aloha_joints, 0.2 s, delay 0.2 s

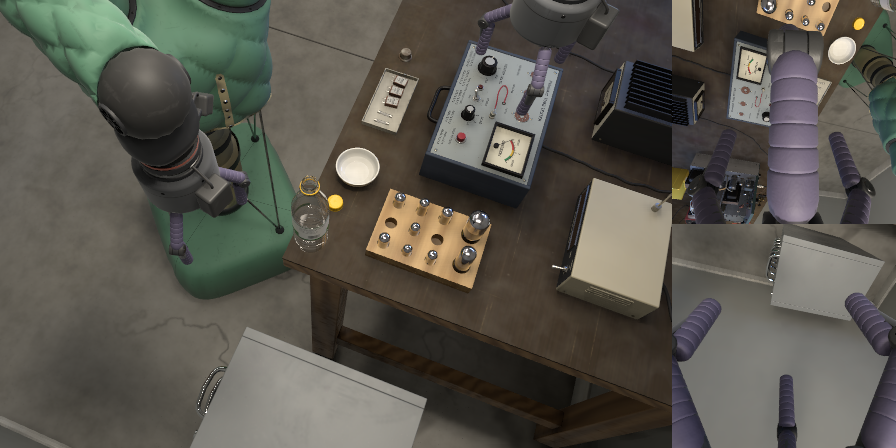R joints -19 30 7 75 -20 75 25, 575 -74 1164, 0 0 -100, 0 100 0, 102. L joints 6 29 -4 61 -20 91 -6, 583 360 1245, 0 0 -100, 0 -100 0, 102. Torso joints 253. Camera 924 -60 1817, -38 19 -90, 40 92 3
[0.099, 0.515, -0.063, 1.071, -0.348, 1.581, -0.108, 1.00, -0.329, 0.518, 0.130, 1.307, -0.342, 1.317, 0.437, 1.00, 0.253]

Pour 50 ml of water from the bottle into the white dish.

[0.098, 0.516, -0.064, 1.070, -0.347, 1.582, -0.108, 1.00, -0.285, 0.507, 0.151, 1.336, -0.224, 1.273, 0.483, 1.00, 0.253]
